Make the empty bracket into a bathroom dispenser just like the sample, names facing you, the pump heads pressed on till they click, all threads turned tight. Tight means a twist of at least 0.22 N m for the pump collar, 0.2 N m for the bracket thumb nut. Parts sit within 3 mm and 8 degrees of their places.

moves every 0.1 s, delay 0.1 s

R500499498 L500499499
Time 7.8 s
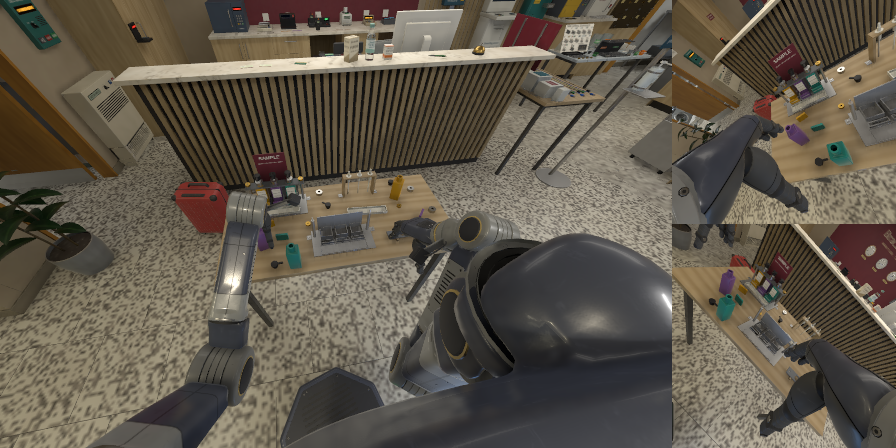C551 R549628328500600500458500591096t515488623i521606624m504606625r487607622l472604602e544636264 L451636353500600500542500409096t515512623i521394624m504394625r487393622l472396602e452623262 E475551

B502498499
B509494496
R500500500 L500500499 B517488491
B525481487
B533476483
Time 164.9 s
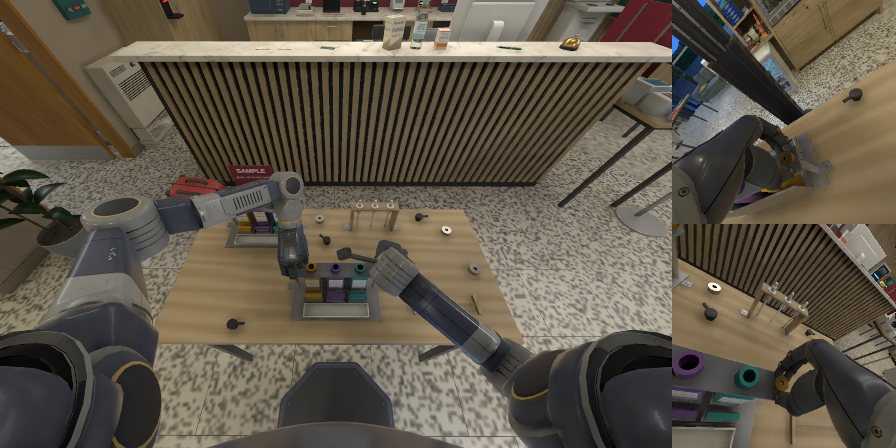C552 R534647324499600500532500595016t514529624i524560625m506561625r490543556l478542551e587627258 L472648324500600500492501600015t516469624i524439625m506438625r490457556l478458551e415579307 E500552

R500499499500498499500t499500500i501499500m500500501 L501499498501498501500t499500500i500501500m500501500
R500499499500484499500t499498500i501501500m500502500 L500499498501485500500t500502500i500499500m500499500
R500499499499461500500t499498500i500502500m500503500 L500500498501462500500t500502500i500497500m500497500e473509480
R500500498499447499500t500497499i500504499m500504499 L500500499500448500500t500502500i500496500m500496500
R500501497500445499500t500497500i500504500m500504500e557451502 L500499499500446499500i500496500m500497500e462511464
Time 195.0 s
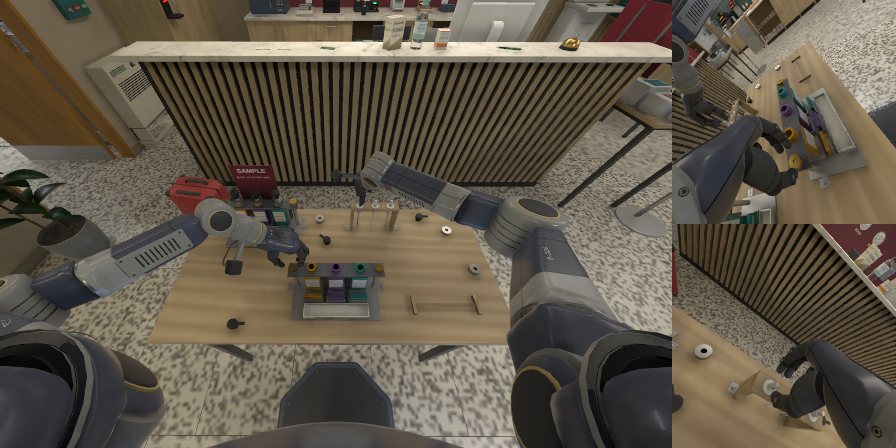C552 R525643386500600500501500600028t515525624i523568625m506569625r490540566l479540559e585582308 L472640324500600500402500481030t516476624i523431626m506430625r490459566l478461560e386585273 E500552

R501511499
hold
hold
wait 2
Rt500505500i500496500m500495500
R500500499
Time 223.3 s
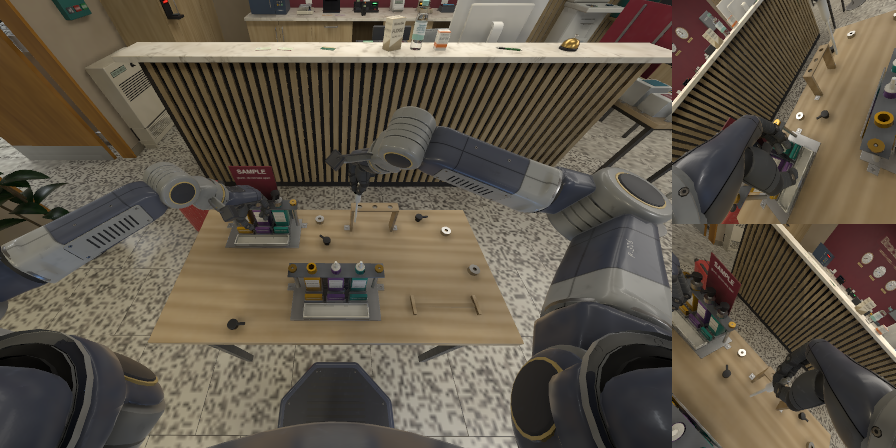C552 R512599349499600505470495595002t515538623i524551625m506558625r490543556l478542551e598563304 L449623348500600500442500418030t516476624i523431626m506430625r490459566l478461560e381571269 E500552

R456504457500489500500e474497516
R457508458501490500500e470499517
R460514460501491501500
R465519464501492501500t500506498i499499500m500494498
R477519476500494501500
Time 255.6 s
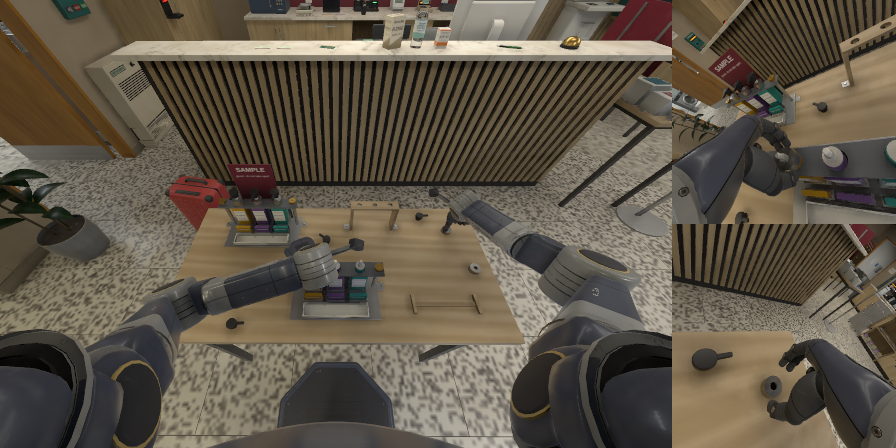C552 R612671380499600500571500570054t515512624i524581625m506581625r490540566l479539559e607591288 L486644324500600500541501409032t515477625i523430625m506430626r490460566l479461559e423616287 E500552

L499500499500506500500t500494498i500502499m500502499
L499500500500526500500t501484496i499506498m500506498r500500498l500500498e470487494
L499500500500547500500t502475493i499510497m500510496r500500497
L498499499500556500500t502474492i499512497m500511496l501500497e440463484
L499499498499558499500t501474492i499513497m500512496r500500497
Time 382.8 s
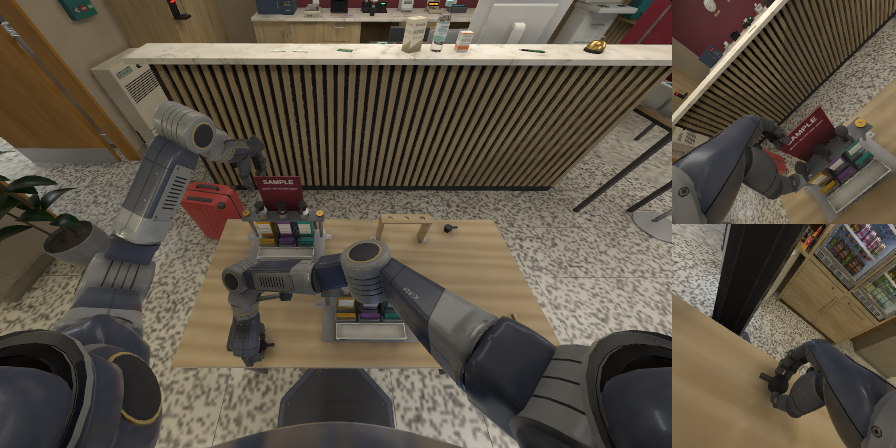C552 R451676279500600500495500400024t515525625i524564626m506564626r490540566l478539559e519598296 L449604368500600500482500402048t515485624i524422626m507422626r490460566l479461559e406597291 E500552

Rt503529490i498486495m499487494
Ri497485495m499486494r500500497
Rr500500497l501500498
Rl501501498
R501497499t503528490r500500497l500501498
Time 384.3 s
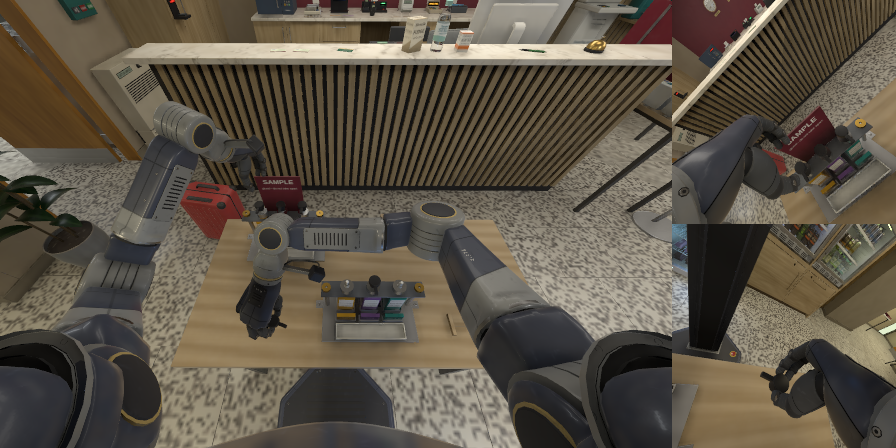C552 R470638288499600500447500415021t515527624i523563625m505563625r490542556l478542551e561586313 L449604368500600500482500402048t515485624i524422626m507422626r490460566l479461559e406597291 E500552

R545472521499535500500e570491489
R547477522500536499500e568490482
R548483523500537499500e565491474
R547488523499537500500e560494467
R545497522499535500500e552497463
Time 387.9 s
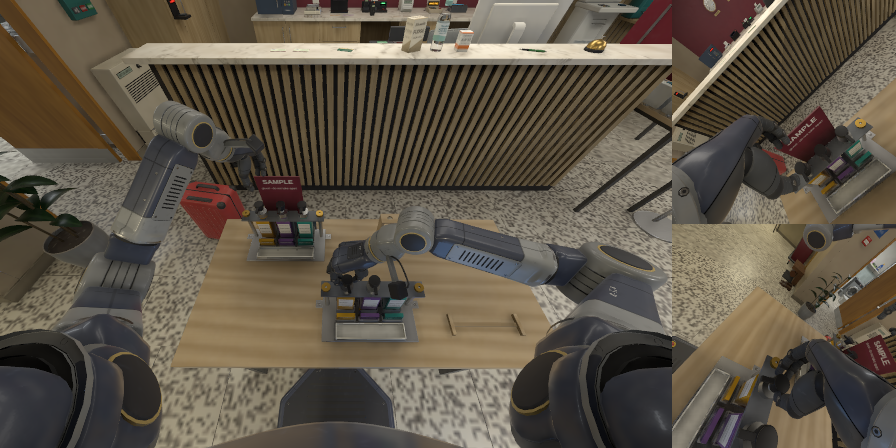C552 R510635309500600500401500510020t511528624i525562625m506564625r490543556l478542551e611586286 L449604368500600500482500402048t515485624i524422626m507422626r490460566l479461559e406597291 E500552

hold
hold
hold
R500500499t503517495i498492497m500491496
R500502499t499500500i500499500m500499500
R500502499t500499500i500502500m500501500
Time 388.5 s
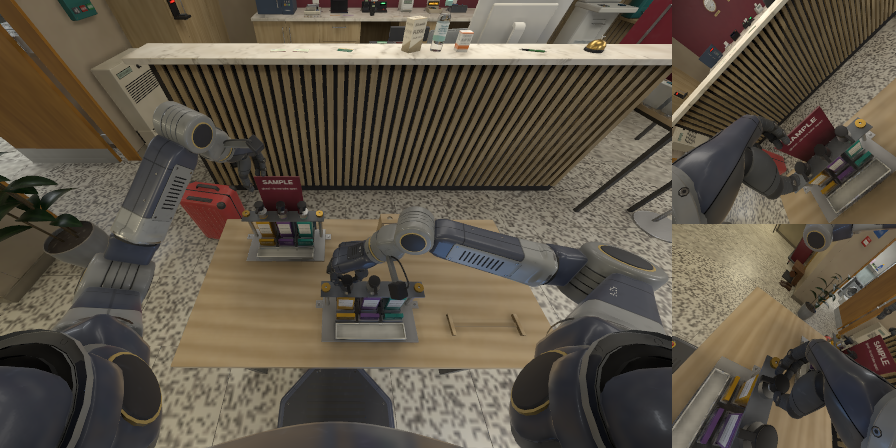C552 R510636309500600500401500511022t511527624i525563625m506564626r490543556l478542551e611586286 L449604368500600500482500402048t515485624i524422626m507422626r490460566l479461559e405597291 E500552

R501502499t500498500i500503500m500503500
Rt501497500i500504500m500504500
R500499499t501493500i500508500m500508500r500499502l500499501
R500490499t502494500i499508500m500507500r500497503l501498505
R500482499t503497500r500498506l500499503
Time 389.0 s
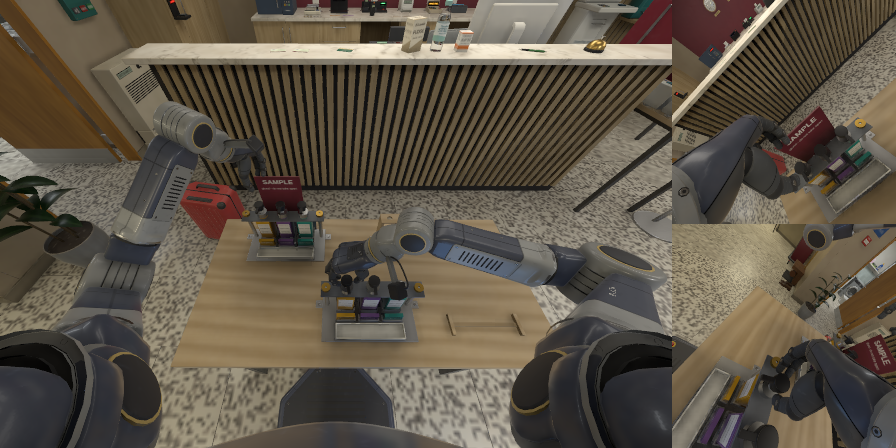C552 R510634309500600500401500511036t512520624i525571625m506572626r490541557l478541552e611586287 L449604368500600500482500402048t515485624i524422626m507422626r490460566l479461559e405597291 E500552

R500482499i499502500r500499504l501498506
R500486498r500500503
R500492499r500500502
R500496499r500500502l500500502
Rr500500502
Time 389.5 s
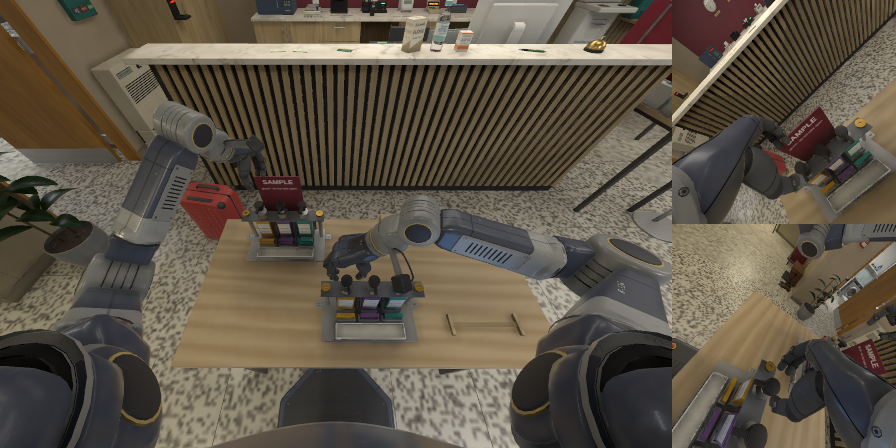C552 R510628309500600500401500511039t515520624i524573625m506574626r490540563l479539558e611583288 L449604368500600500482500402048t515485624i524422626m507422626r490460566l479461559e405597291 E500552

Rr500500502
Rr500500502
Rr500500502
R500501499
R500507499
R500513499
R501514499
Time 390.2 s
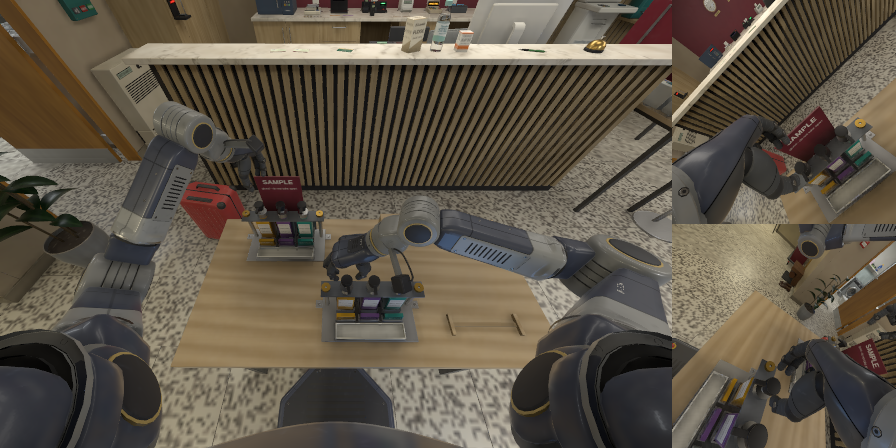C552 R510630309500600500401500510039t515520624i524573625m506574626r490540566l478539559e611585287 L449604368500600500482500402048t515485624i524422626m507422626r490460566l479461559e405597291 E500552

R501512499e502504497
R500508499
R500504499
hold
R500500499
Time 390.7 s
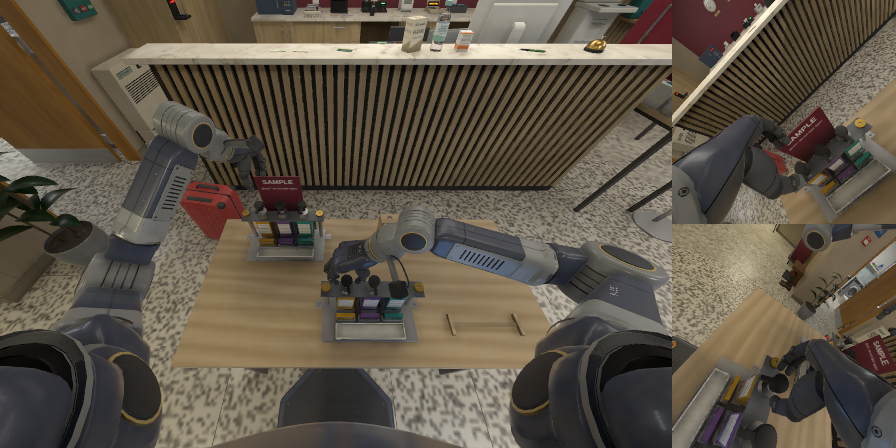C552 R510635309500600500401500511039t515520624i524573625m506574626r490540566l478539559e611586286 L449604368500600500482500402048t515485624i524422626m507422626r490460566l479461559e405597291 E500552

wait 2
Rt500504500i500496500m501494499
hold
Rt500504500i500496500m500495500
Rt500503500i500496500m500496500
Rt500503500i500496500m500496500
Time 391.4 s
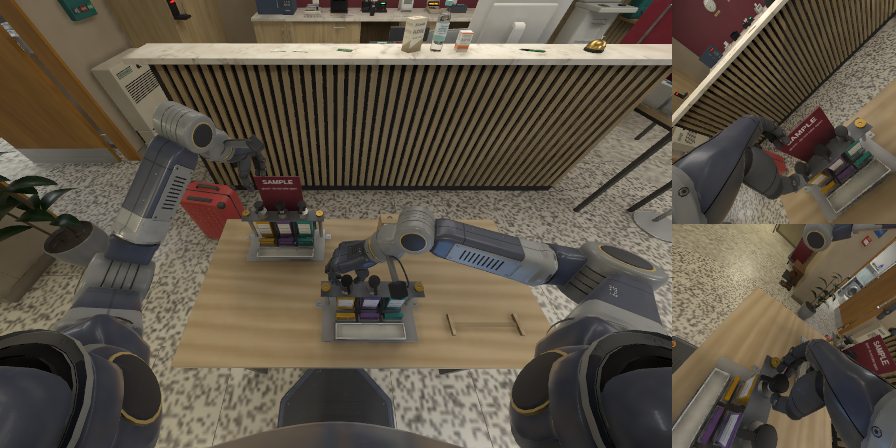C552 R510635309500600500401500511029t515524624i524568625m506568625r490540566l478539559e611586287 L449604368500600500482500402048t515485624i524422626m507422626r490460566l479461559e405597291 E500552

Rt500503500i500496500m500495500
Rt500503500i500496500m500495500
Rt500499500i500496500m500501500
Ri500495500
Rt501507499i500498500m500496499
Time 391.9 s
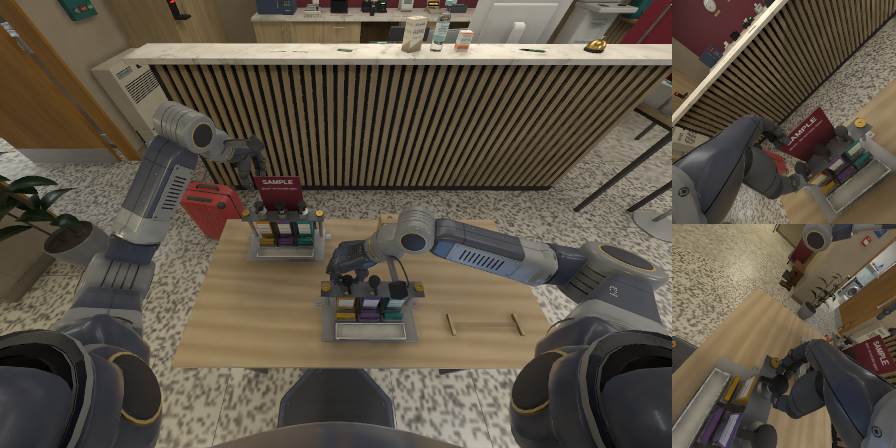C552 R510635309500600500401500511026t515524624i524563626m507566625r490540566l478539559e611586287 L449604368500600500482500402048t515485624i524422626m507422626r490460566l479461559e405597291 E500552

Rt502519496i499494498m499490497r500500498l501500498
Rt502521495m499490497r500500497
Rt502521494i498491497m499490496l501500497
Rt502521493i498490496m500489495r500500497
Ri498489496r500500497l501500498
Rt502520494l500500498
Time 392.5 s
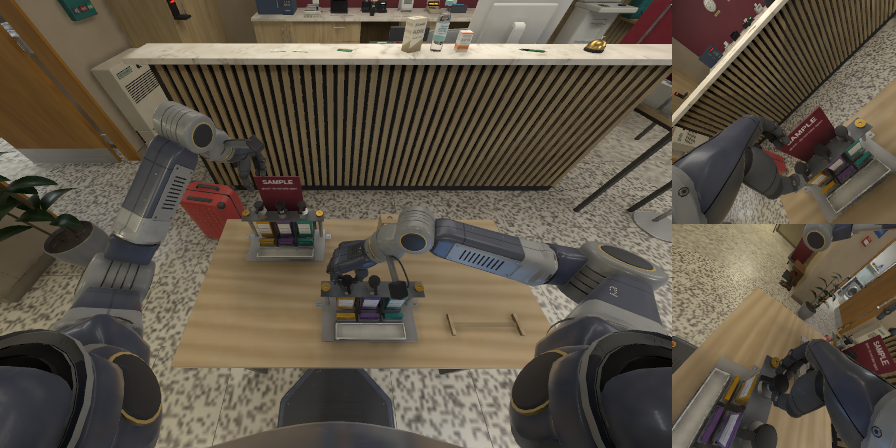C552 R510635309500600500401500511021t515527624i524563625m506564625r490540562l479539556e611586287 L449604368500600500482500402048t515485624i524422626m507422626r490460566l479461559e405597291 E500552

Rr500500497l500500498
R500500499500503501500
R500500499500507501500i499490497r500501497l500501498
R500499499500509500500
R500499499500509500500
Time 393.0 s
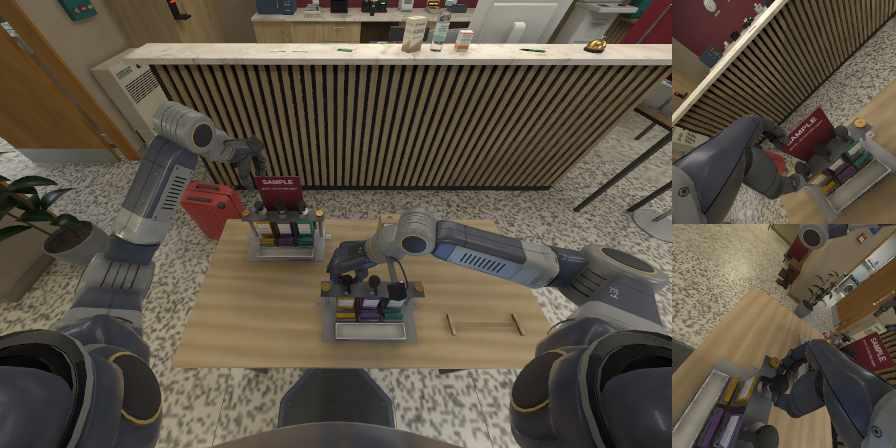C552 R510635309500600500401500517021t514527624i524563625m506563625r490540559l479540553e611587285 L449604368500600500482500402048t515485624i524422626m507422626r490460566l479461559e405597291 E500552

R500500499500507500500r500501498l500501498
R500500499500504500500
R501501499
R501503499r499502499l500501500
R501505498t503522493l500501500
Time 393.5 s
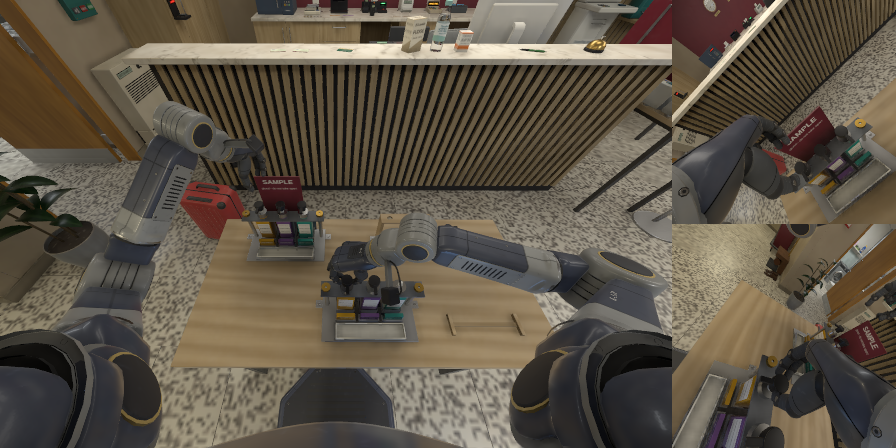C552 R510635309500600500403500526021t514527624i524563625m506563625r490541556l478541551e611588284 L449604368500600500482500402048t515485624i524422626m507422626r490460566l479461559e405597291 E500552

R501507499t503525491i498488496m499487495
R501507499t504528489i497487495m499486494
Rt504529489i497486495
R501505499
R501501499
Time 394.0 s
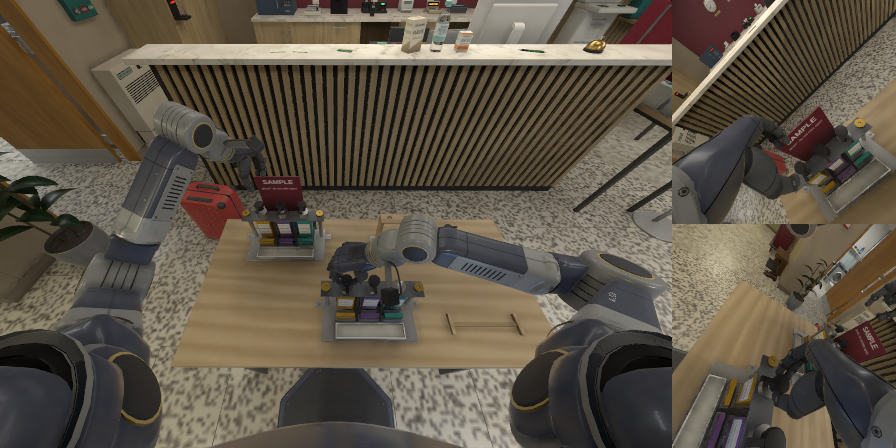C552 R510636309499600500403499526021t514527624i524563625m506563624r490543556l478542551e611589285 L449604368500600500482500402048t515485624i524422626m507422626r490460566l479461559e405597292 E500552

R501499499
hold
hold
hold
Rt502515496i499493498m500493497
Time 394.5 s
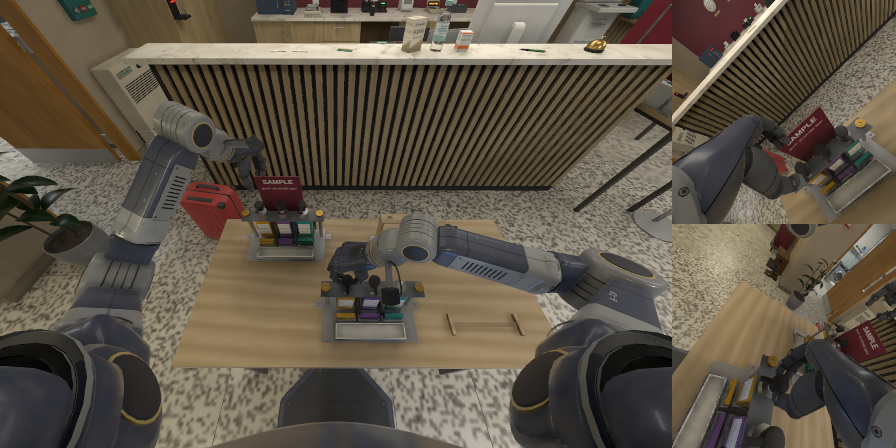C552 R510635309500600500403500526021t514527624i524563625m506563625r490543556l478542551e611588284 L449604368500600500482500402048t515485624i524422626m507422626r490460566l479461559e405597291 E500552

Rt501500500i500499500m500499500
Rt500499500i500502500m500501500
Rt500498500i500503500m500503500
Rt500497500i500504500m500504500
Rt500494500i500508500m500508500r500499502l500499501
R500500499m500507500r501497503l501498505
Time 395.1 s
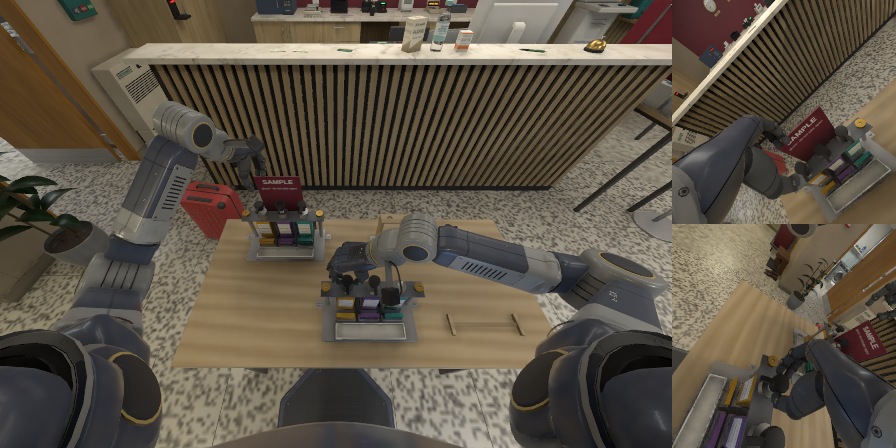C552 R510635309500600500403500526028t514524624i524567625m506567625r490543556l478542551e611588284 L449604368500600500482500402048t515485624i524422626m507422626r490460566l479461559e405597291 E500552

Rt501497500r500498506l500499503
Rr500499504l501498505
Rl501499504
R500500499r500500502
Rr500500502l500500502
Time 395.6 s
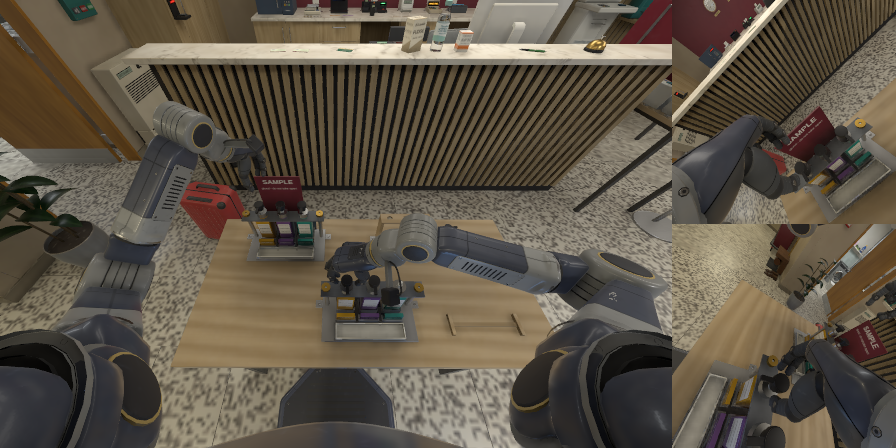C552 R510635309500600500403500526039t515520624i524573625m506573625r490540562l479539557e611589284 L449604368500600500482500402048t515485624i524422626m507422626r490460566l479461559e405597291 E500552

Rr500500502l500500502
Rr500500502
R500494499r500500502e500495503
R500485499r500500502e502490505
R500482499e501489506
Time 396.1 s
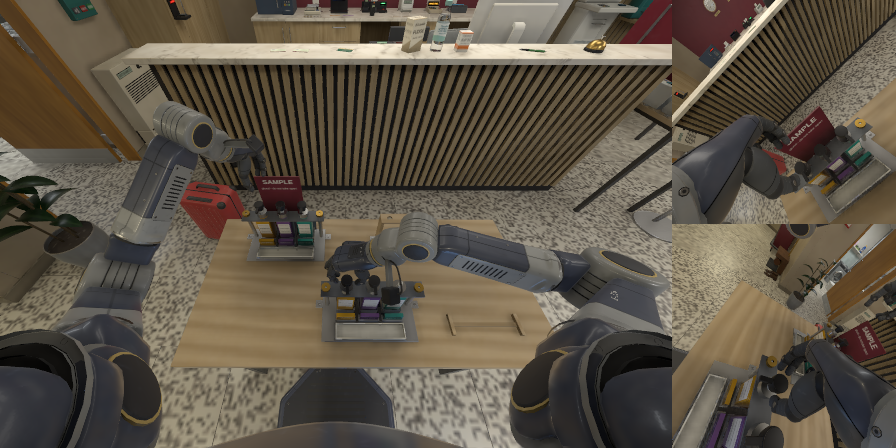C552 R510633309500600500403500526039t515520624i524573625m506573625r490540565l478539560e611586285 L449604368500600500482500402048t515485624i524422626m507422626r490460566l479461559e405597291 E500552

R500485498
R500489498
R500493499
hold
R500499499
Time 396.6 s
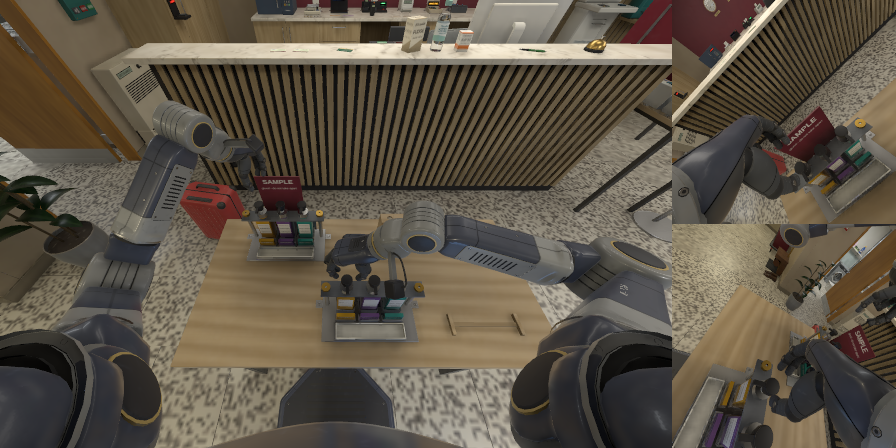C552 R510627309500600500403500526039t515520624i524573625m506573625r490540566l479539560e611583287 L449603368500600500482500402048t515485624i524422626m507422626r490460566l479461559e405597291 E500552

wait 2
B501498500
B505491500
B510481500
B514471500
B518462500
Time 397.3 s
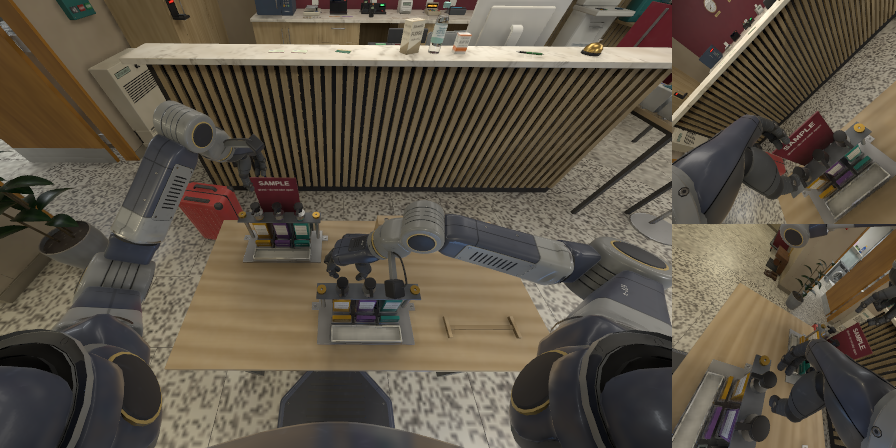C552 R511627309500600500403500526039t515520624i524573625m506574625r490540566l479539560e614584287 L450604368500600500482500402048t515485624i524422626m507422626r490460566l479461559e408597292 E500552

B522455499
B526450499
B528446500
B528443500
B528442500
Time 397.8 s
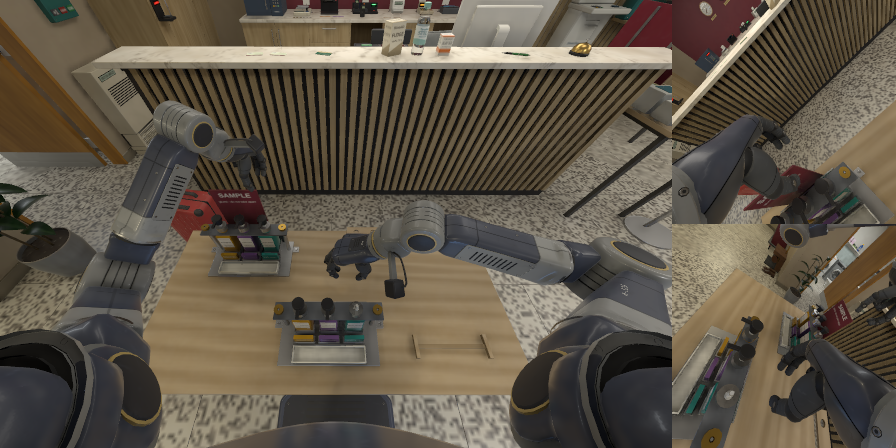C552 R510627309500600500403500526039t515520624i524573625m506574625r490540566l479539560e612583287 L449604368500600500482500402048t515485624i524422626m507422626r490460566l479461559e406597291 E500552

B529442500
B528445499
B525450499
B521456500
B518463500
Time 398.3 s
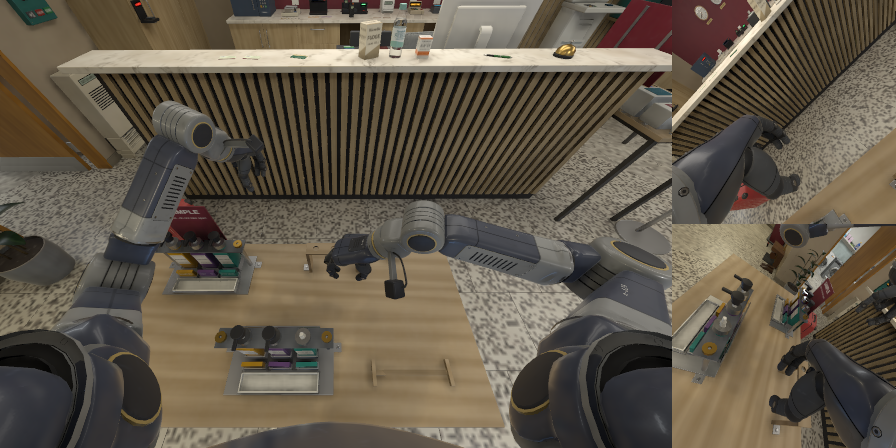C552 R510627309499600500403500526039t515520624i524573625m506574625r490540566l479539560e610583286 L449603367499600500482500402048t515485624i524422626m507422626r490460566l479461559e404597290 E500552

B514472500
B509482500
B504491500
hold
hold
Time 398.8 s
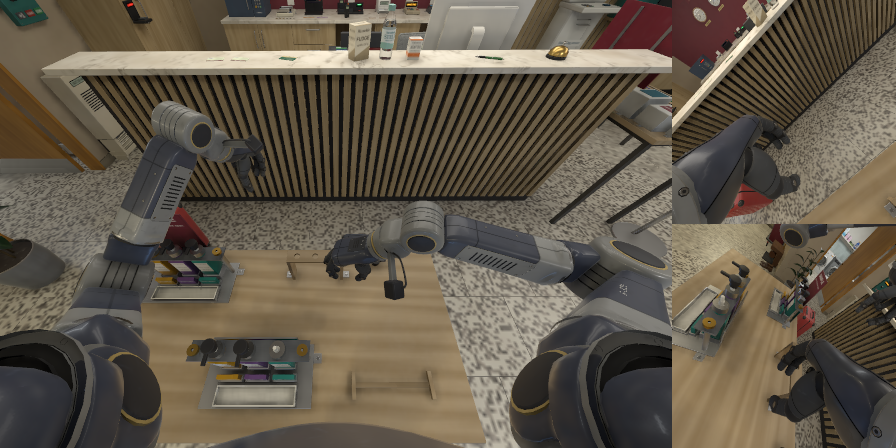C552 R510627309500600500403500526039t515520624i524573625m506574625r490540566l479539560e611583287 L449603367500600500482500402048t515485624i524422626m507422626r490460566l479461559e404597291 E500552

hold
hold
hold
hold
hold
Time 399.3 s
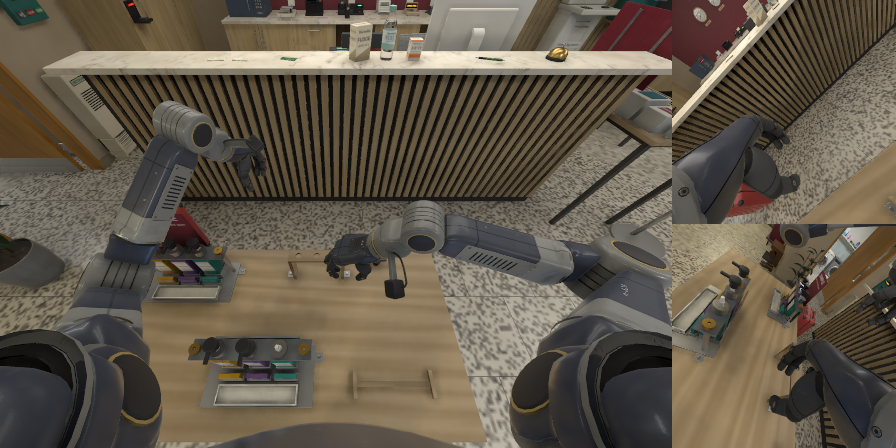C552 R510627309500600500403500526039t515520624i524573625m506574625r490540566l479539560e611583287 L449603368500600500482500402048t515485624i524422626m507422626r490460566l479461559e405597291 E500552

hold
R508502509500488500500t500498500i500503500m500503500
R516505520500475499500t500496500i500505500m500505500
R521507526500469500500
R523509528500465500500
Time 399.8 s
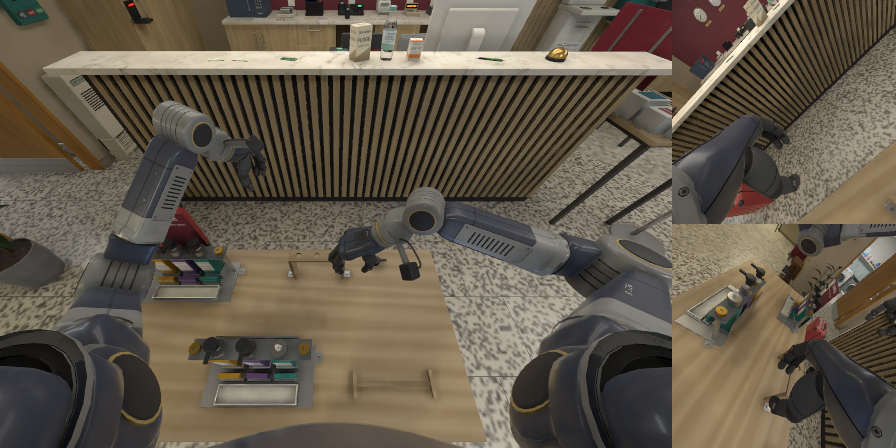C552 R516629316501600500400501495046t515517624i524577625m506578625r490540566l479539560e611583288 L449603368500600500482500402048t515485624i524422626m507422626r490460566l479461559e405597291 E500552

R524512530500462500500
R524516530500461500500
R524521531501460500500
R525526531501460500500e465495530
R524534530501462500500e461496529
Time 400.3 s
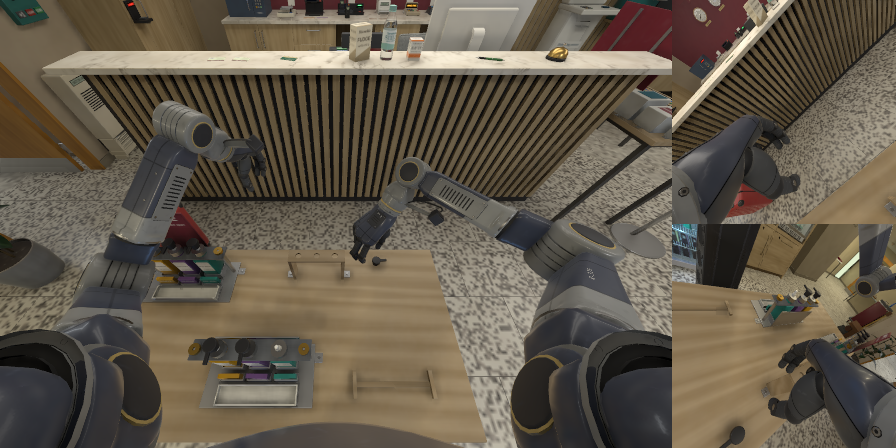C552 R530640334499600500430499429047t515516624i524578625m506578625r490540566l479539560e598584300 L449604368500600500482500402048t515485624i524422626m507422626r490460566l479461559e405597291 E500552

R523543529501464499500e455501526
R519549522501471499500e455507521
R514550515501479499500
R509541508501488498500
R504528503502495499500
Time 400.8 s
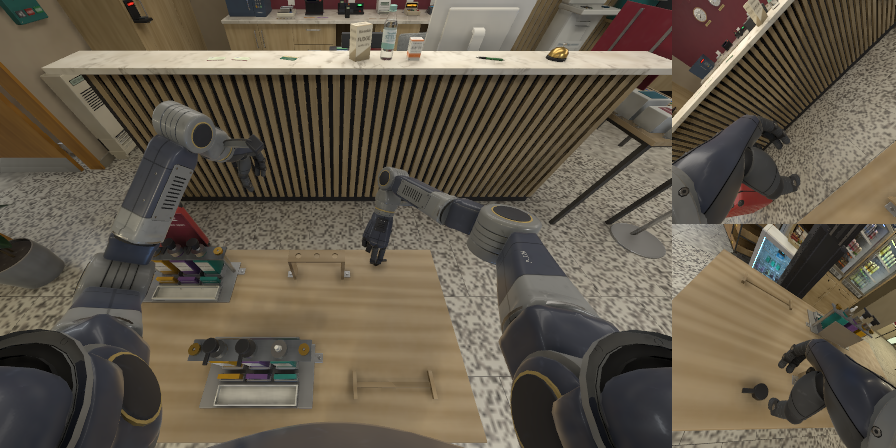C552 R538664344499600499469498405047t515516624i524578625m506578625r490540566l479539560e577588309 L449603367500600500482500402048t515485624i524422626m507422626r490460566l479461559e406597291 E500552

R502516500502498499500
R502507499
R501502499
hold
hold
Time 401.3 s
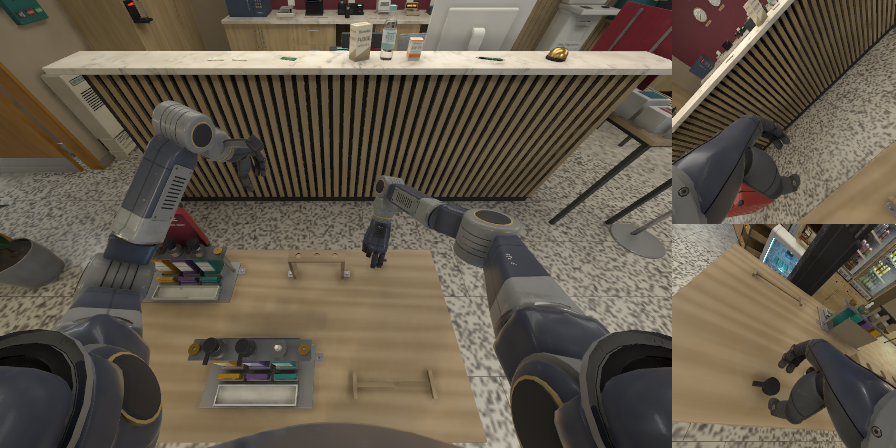C552 R539669345500600500471500404047t515516624i524578625m506578625r490540566l479539560e574590309 L449603367500600500482500402048t515485624i524422626m507422626r490460566l479461559e405597291 E500552

R501507499t500503500i500498500m500498500
R501514500t500505500i500495500m500496500
R501514499m500496500
R501510499t500504500i500495500m500496500
R501506499t500503500i500496500m500496500
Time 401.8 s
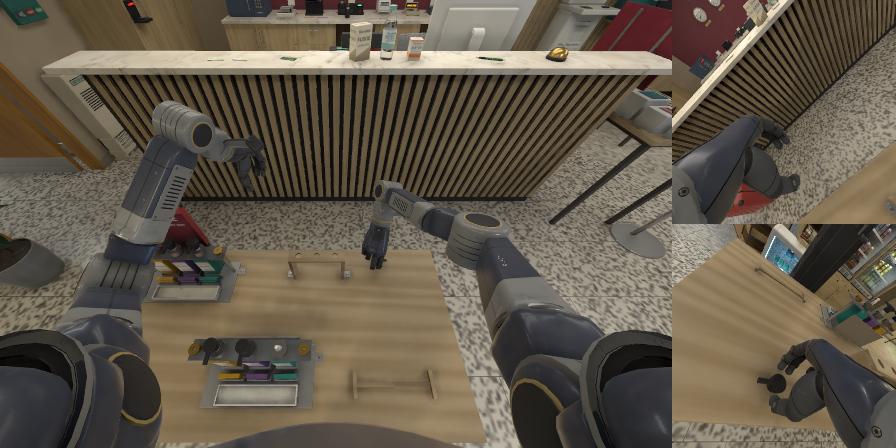C552 R539674345500600500471500404038t515520624i524573625m506574625r490540566l479539560e570593309 L449603367500600500482500402048t515485624i524422626m507422626r490460566l479461559e406597291 E500552

R500503499t500503500i500496500m500496500
Rt500503500i500496500m500496500
Rt500503500i500496500m500496500
Rt500503500i500496500m500496500
Rt500503500i500496500m500496500
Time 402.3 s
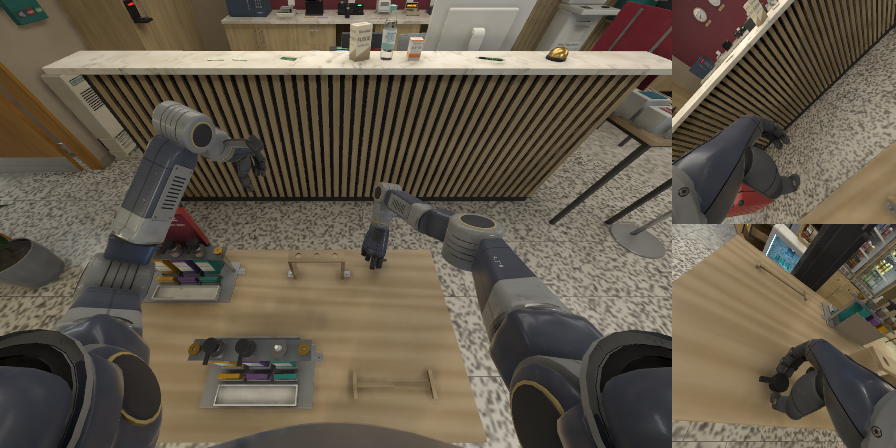C552 R539675345500600500471500404028t515525624i524567625m506568625r490540566l479539560e569593309 L449603367500600500482500402048t515485624i524422626m507422626r490460566l479461559e405597291 E500552

Rt500503500i500496500m500496500
Rt500499500i499500500m500496500
Ri500501500m500496500
Rt500504499i500497499m500499499
Rt501516496i499492498m500496498r500500498l500500498
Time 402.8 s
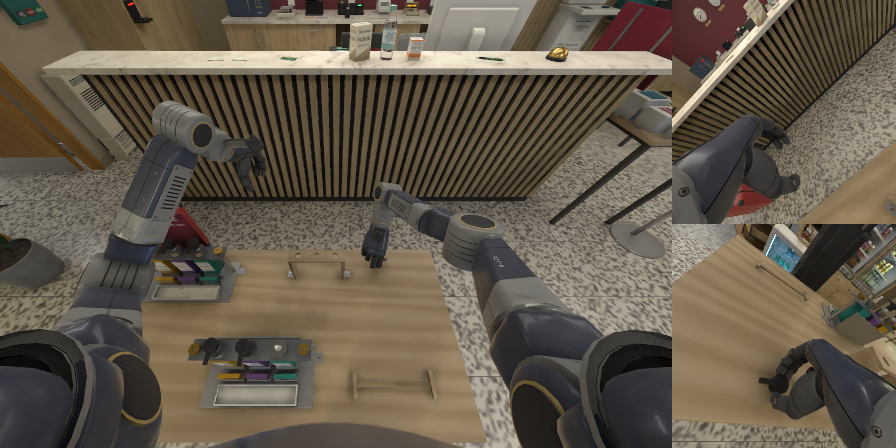C552 R539675345500600500471500404026t515524624i524565625m506564625r490540566l479539560e569593309 L449603367500600500482500402048t515485624i524422626m507422626r490460566l479461559e405597291 E500552

R501500498t501518496i499491498m500495498r500500497l501500497
Rt501514497i499493498
Rt502516496i499491497m500493497r500500497l501501497
R500493498500501500500t502520494i498489497m500491496r500500497
R499481497l500500498
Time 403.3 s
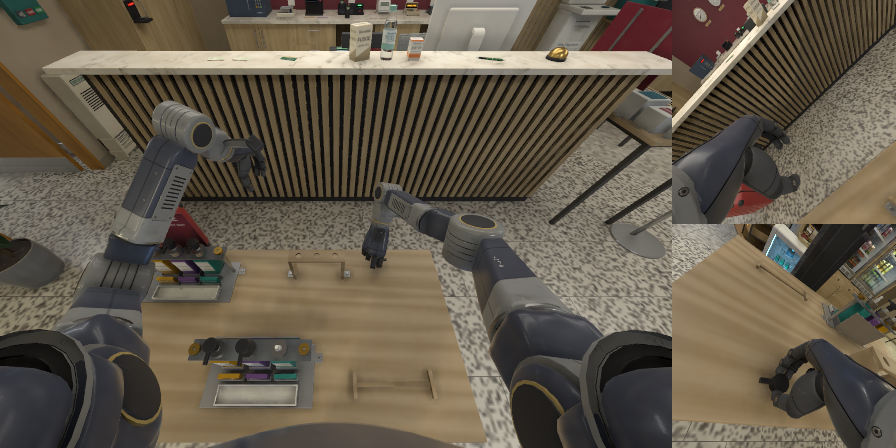C552 R539674345500600500470500405022t515527624i524564625m506564625r490540562l479540556e570593309 L449603367500600500482500402048t515485624i524422626m507422626r490460566l479461559e406597291 E500552

R495468494500503501500t502522494i498489497m500490497r500500497l500500498e523486500
R490457488500507501500t503522493i498488496m500490496l500500498e531483498
R485452480500512500500t503524493i498487496m499489496r500501497l500501498e533486495
R479453474500515500500t503526491i498486495m499488495l500501498e531490491
R473457470500518500500t503527490l500501498e527494489
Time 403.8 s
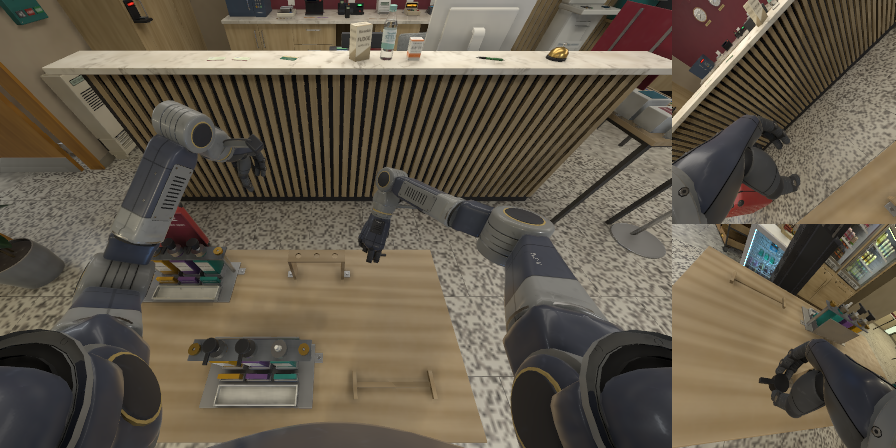C552 R532652338500600501455501411021t515528624i524564625m506564625r490541558l478541553e587585306 L449603367500600500482500402048t515485624i524422626m507422626r490460566l479461559e405597291 E500552

R469462466499521501500i498485495r500501499e523498488
R468466464499523501500l500501499e520500488
R466470462499524501500e517500489
R464473460500525501500t503526491m500487495r499501499
R463476459500525501500
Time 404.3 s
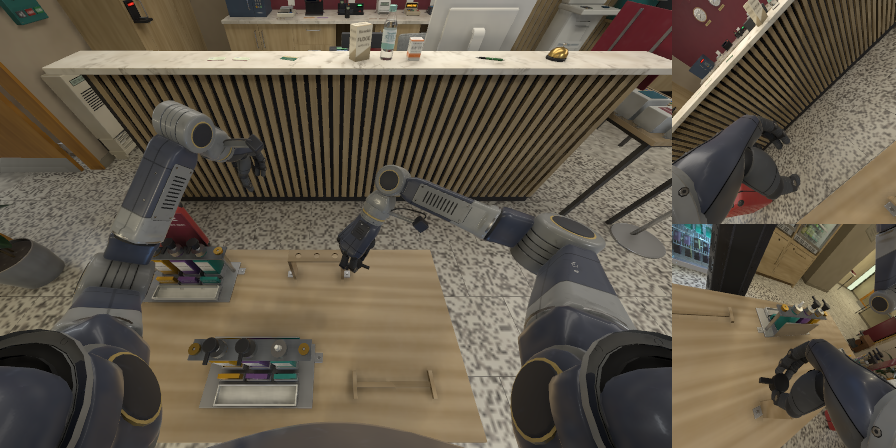C552 R513634318500600501422501438021t515528624i525564625m506564625r490542557l478542551e598584299 L449603368500600500482500402048t515485624i524422626m507422626r490460566l479461559e405597291 E500552

R463479459499526501500
R462482458499527501500e498492504
R462485458500527500500
R462488458500526500500e480495516
R462491457500525501500e466522513
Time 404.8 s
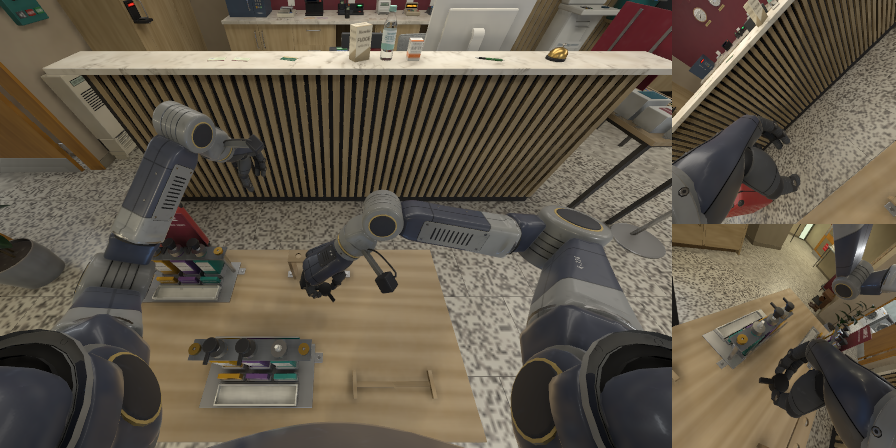C552 R493625296501600501401501483021t515528624i525564625m506564625r490542556l478542551e594581303 L449603368500600500482500402048t515485624i524422626m507422626r490460566l479461559e405597291 E500552

R462494458499526501500e452534512
R463498459499527501500e440525514
R465504461500526501500
R470510467501522501500
R481513478501514500500
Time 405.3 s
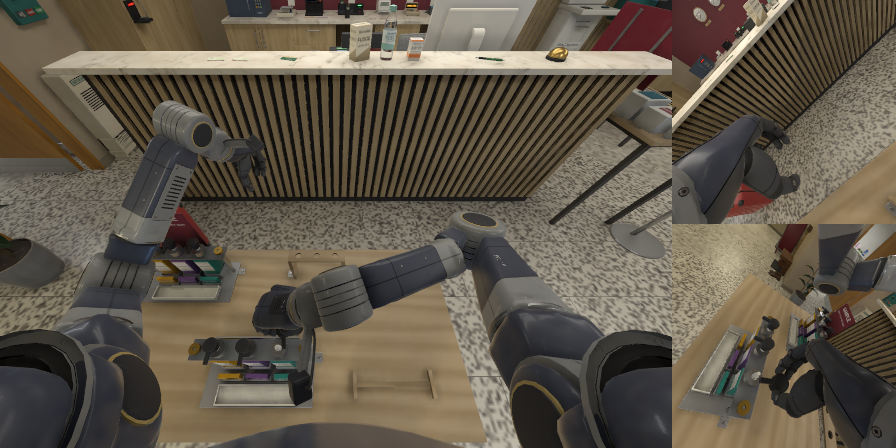C552 R473626275500600500404500529021t515528624i525564625m506564625r490542556l478542551e562594309 L449603368500600500482500402048t515485624i524422626m507422626r490460566l479461559e406597291 E500552

R492513489500507500500
R499508496
R501503499
hold
hold
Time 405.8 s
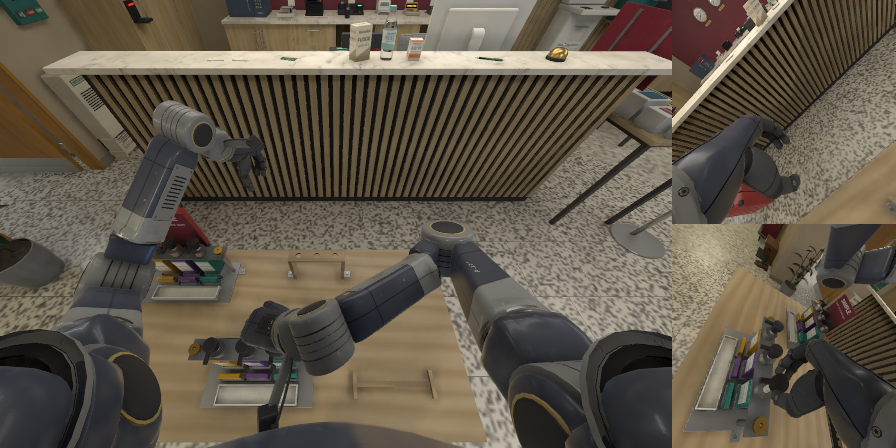C552 R470630272500600500406500535021t515528624i525564625m506564625r490542556l478542551e557597308 L449603368500600500482500402048t515485624i524422626m507422626r490460566l479461559e406597291 E500552

R501503499500501500500
R503506500
R503507500
R502506499
R501504499
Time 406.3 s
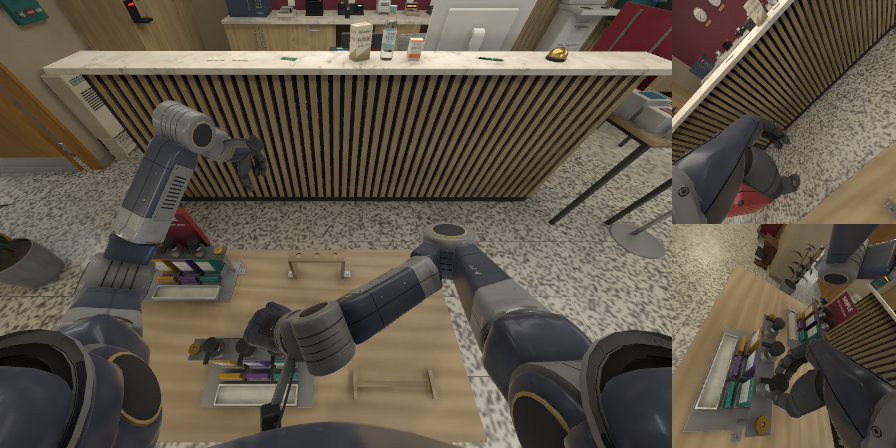C552 R471633272500600500407500536021t515528624i525564625m506564625r490542556l478542551e559598307 L449603368500600500482500402048t515485624i524422626m507422626r490460566l479461559e406597291 E500552

hold
Rt504526491m499487494r500501499
hold
Rt505529489i497484494m499486493
R501503499t504531488i496483494m500485493
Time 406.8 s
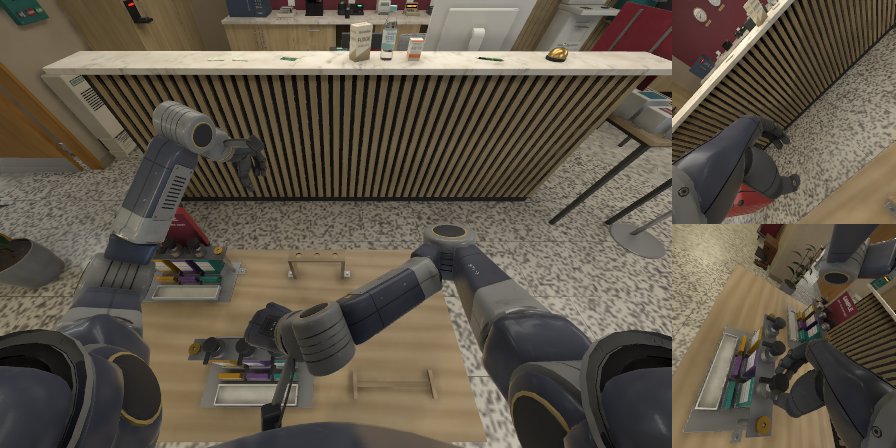C552 R471633272500600500407500536021t516528624i525564625m506563625r490543556l478542551e559599307 L449603368500600500482500402048t515485624i524422626m507422626r490460566l479461559e406597291 E500552

R501505499
R501508500m500486494
R501509500
R502510499
R501511499
